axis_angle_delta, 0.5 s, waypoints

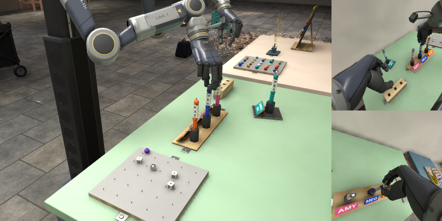R 522 -18 147, 0 0 -100, 79 -61 0, 16, tips 15 31 125, 24 62 126, 6 62 126, -10 42 57, -22 41 51. L 451 302 205, 1 -41 -91, -93 33 -15, 18, tips 15 -23 124, 15 -71 126, 6 -43 74, -10 -40 66, -21 -39 59. Base. Camera 824 -792 487, -45 76 -47, 86 51 0

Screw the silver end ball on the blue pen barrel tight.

right position: -0.1 -0.2 0.0; rotation: 0.00 0.00 1.00 54.4; gripper: 2.1; thumb: 0.0 -0.2 -0.1; index: 0.0 0.3 0.0; middle: 0.0 0.3 -0.1; ring: 0.0 -0.1 0.6; little: 0.1 -0.2 0.8
left position: 0.0 0.0 0.0; rotation: 0.99 0.01 0.16 0.1; gripper: 1.8; thumb: 0.0 0.0 0.0; index: 0.0 0.1 -0.1; middle: 0.0 0.0 0.0; ring: 0.0 0.0 0.0; little: 0.0 0.0 0.0
base: 0.0 0.0 0.0
